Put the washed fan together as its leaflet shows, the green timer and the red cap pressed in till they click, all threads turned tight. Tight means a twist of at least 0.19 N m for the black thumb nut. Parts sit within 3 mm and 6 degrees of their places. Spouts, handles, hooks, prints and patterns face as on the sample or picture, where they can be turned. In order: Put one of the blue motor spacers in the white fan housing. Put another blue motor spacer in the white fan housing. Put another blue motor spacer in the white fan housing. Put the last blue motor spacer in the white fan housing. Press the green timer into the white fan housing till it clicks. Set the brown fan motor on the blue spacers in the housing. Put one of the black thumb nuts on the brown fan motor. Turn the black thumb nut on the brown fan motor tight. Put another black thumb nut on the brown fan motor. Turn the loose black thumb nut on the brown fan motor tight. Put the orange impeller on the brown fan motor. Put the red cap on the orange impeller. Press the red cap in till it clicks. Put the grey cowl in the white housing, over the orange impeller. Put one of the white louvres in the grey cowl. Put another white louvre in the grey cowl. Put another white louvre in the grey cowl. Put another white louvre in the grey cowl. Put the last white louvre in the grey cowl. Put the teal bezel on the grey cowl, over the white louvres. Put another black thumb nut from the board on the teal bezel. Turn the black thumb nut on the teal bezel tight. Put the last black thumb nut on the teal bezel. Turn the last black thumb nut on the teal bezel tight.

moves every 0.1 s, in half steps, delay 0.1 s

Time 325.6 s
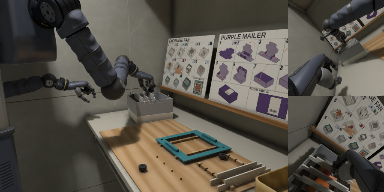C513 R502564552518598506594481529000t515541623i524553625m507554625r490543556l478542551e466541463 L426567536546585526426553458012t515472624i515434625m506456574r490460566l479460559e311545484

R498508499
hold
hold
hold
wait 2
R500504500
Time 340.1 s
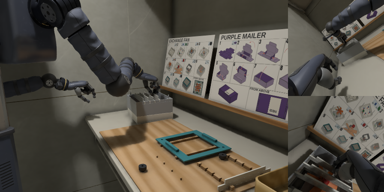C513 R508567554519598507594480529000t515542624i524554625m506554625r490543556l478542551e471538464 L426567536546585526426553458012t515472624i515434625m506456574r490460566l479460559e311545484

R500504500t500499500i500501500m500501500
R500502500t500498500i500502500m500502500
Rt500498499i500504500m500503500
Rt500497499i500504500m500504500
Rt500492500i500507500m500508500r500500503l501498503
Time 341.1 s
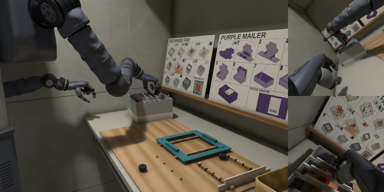C513 R508568554519598507594480529012t515535624i523562625m506562625r490541562l478540555e471538464 L426567536546585526426553458012t515472624i515434625m506456574r490460566l479460559e311545484

R498486499t500495501r500500502e508494502
R498470499t500495501r500500502e512492504
R501456494r500500502l500500501e512492504
R506452483500504500500t500501500e513494497
R517470457500512500500r500499501
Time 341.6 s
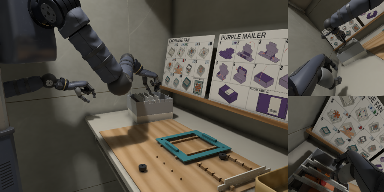C513 R508561553519598507594480528017t515530625i523562625m506562625r490541565l478539559e473537464 L426567536546585526426553458012t515472624i515434625m506456574r490460566l479460559e311545484

R526494430499518502500
R534510405499524502500
R540514390499528502500
R542514385499530502500e508502421
R542512385499530502500
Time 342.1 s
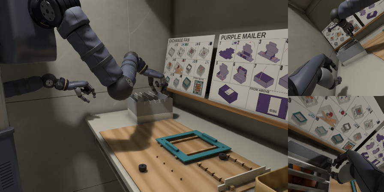C513 R517560530518598503598482508015t515531625i523562625m506562625r490540566l478539559e475538450 L426567536546585526426553458012t515472624i515434625m506456574r490460566l479460559e311545484

R542512385497530501500
R541514386497530501500
R541514386499530502500
R542514385500530500500e497486427
R542512385500530500500e497482429
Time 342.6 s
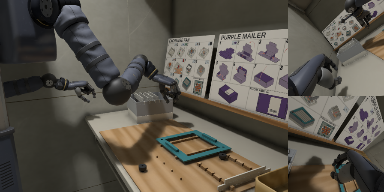C513 R528564498517599498597483480015t515531625i523562625m506562625r490540566l478539559e475537429 L426567536546585526426553458012t515472624i515434625m506456574r490460566l479460559e311545484

R542512385499530502500e493484434
R542514385499530502500e489484441
R542514385499530502500
R542512385499530502500
R542512385499530502500
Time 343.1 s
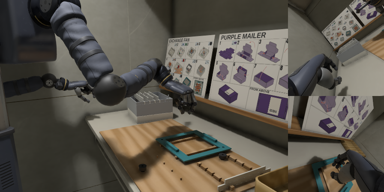C513 R540568465514599493587485454015t515531625i523562625m506562625r490540566l478539559e472533411 L426567536546585526426553458012t515472624i515434625m506456574r490460566l479460559e311545484

R541514386500530500500e488484461
R542514385500530500500
R542512385499528502500
R542512385499528502500
R542512385500530500500e502486483
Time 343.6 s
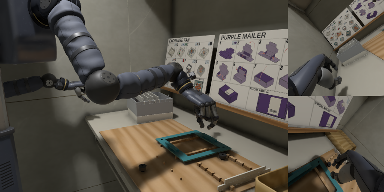C513 R552571433510599491571487431015t515531625i523562625m506562625r490540566l478539559e469529401 L426567536546585526426553458012t515472624i515434625m506456574r490460566l479460559e311545484

R542514385500530500500e508484488
R542514385500530500500e514486494
R540512388500530500500e519486498
R537510400500526500500e523484503
R531512417500522500500e524486505
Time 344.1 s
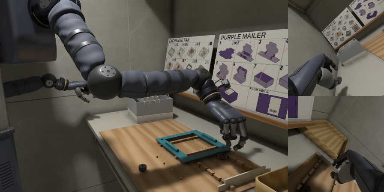C513 R563575401506599490549488414015t515531625i523562625m506562625r490540566l478539559e471525398 L426567536546585526426553458012t515472624i515434625m506456574r490460566l479460559e311545484

R520526447500514500500
R510540476498506499500
R504540493498502499500
R501532498
R499518502
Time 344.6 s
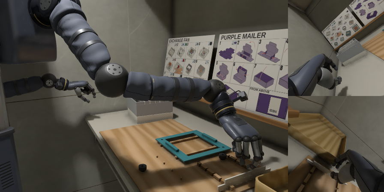C513 R567584391505599489541488410015t515531625i523562625m506562625r490540566l478539559e476524401 L426567536546585526426553458012t515472624i515434625m506456574r490460566l479460559e311545484

hold
hold
hold
hold
R500510500t500506500i500495500m500495500
R498520499
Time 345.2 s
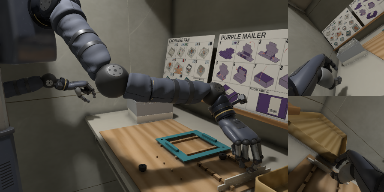C513 R567585391505599489541488410015t515531625i523562625m506562625r490540566l478539559e476525402 L426567536546585526426553458012t515472624i515434625m506456574r490460566l479460559e311545484

R497524501t500506500i500495500m500495500
R499522502t500506500i500495500m500495500
Rt500506500i500495500m500495500
R500502500i500495500m500495500
Rt501512496i499495498m500495498
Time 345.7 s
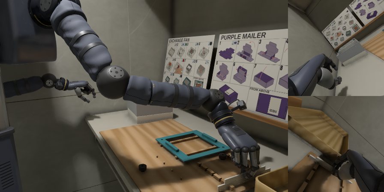C513 R567590391505599489541488410001t515539626i524555626m506555626r490540566l478539559e476526404 L426567536546585526426553458012t515472624i515434625m506456574r490460566l479460559e311545484

Rt504533483i496486493m499486491r500500497l501500498
Rt508548467i494477487m498478485
Rt509550462i494474484m496476482r500500497l501500497
R500500500t509550463i494473485m494475483r500500497l501500497
Rt509549464m497474482r500500497
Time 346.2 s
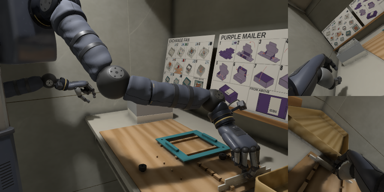C513 R567590391505599489541488410000t515542624i523554625m507554625r490540563l479539557e476526404 L426567536546585526426553458012t515472624i515434625m506456574r490460566l479460559e311545484

R500496500r500500497l500500498
R500484500r500500497l500500498
R500468500
R498444499r500501497l500501498
R500420500
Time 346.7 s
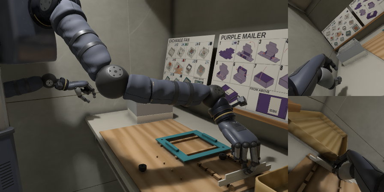C513 R567585391505599489541488410000t515542624i524554625m506554625r490540559l479539554e476525403 L426567536546585526426553458012t515472624i515434625m506456574r490460566l479460559e311545484

R498398504500498500500e499472466
R496388513500496500500r500501499l500501499e501468467
R487404538500490500500e498480477
R478432565500484500500e495494488
R469462592499478502500r499501499l500501499e492506498
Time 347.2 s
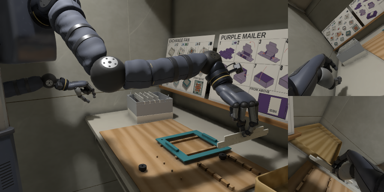C513 R565559397506599489546488412000t515542624i524554625m506554625r490541557l478541552e475520395 L426567536546585526426553458012t515472624i515434625m506456574r490460566l479460559e311545484

R466484613499472502500e493510505
R462496620500470500500e497512510
R461498622500470500500e502512514
R461498622502468501500e508512520
R461496622502468501500e514510525
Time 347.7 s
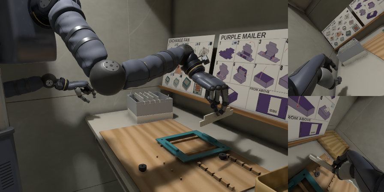C513 R555555428509599490568487428000t515542624i524554625m506554625r490542556l478542551e474522396 L426567536546585526426553458012t515472624i515434625m506456574r490460566l479460559e311545484

R461496622502470501500e519508530
R463496622502470501500
R463496622502468501500
R462496620502468501500
R462496620502470501500
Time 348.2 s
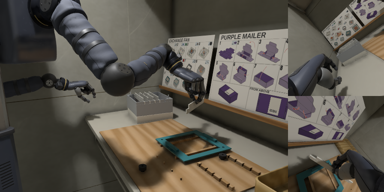C513 R544554461511599494586487451000t515542624i524554625m506554625r490542556l478542551e479525405 L426567536546585526426553458012t515472624i515434625m506456574r490460566l479460559e311545484

R462496620502470501500
R462496620500468500500e522512567
R462496620500468500500e519512570
R462494620502470501500e511514575
R462496620502470501500i493472484r500501499e507512580
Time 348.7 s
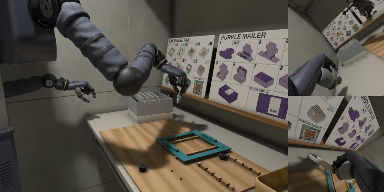C513 R534553495512599497597487478000t515542624i524554625m506554625r490542556l478542551e484529424 L426567536546585526426553458012t515472624i515434625m506456574r490460566l479460559e311545484

R462496620502470501500
R462494620502468501500
R463494618502468501500
R463496618500470500500
R463496618500470500500
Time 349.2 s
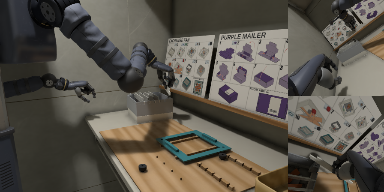C513 R524552528512599500599488507000t515542624i523554625m506554625r490543556l478542551e485531447 L426567536546585526426553458012t515472624i515434625m506456574r490460566l479460559e311545484

R462496615502470501500
R468498600503474499500e493488563
R474504579503480499500
R485524548502488501500
R494544521502494501500
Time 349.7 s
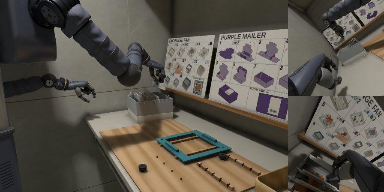C513 R515552555512599503595488530000t515542624i523554625m506554625r490543556l478542551e482529467 L426567536546585526426553458012t515472624i515434625m506456574r490460566l479460559e311545484

R498548504
R498536499
R500518500
hold
hold
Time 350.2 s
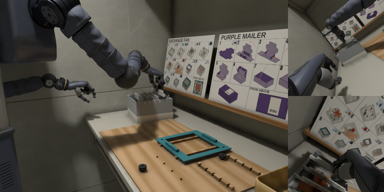C513 R515561557512599504594488531000t515542624i523554625m506554625r490543556l478542551e480531467 L426567536546585526426553458012t515472624i515434625m506456574r490460566l479460559e311545484

hold
hold
R501510498502498501500
R501520498
R501518498502500501500
R500510500
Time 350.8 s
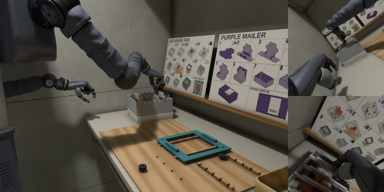C513 R515564557511599505594488532000t515542624i523554625m506554625r490543556l478542551e479532466 L426567536546585526426553458012t515472624i515434625m506456574r490460566l479460559e311545484

R500508500
R498506499
R498504499
hold
hold
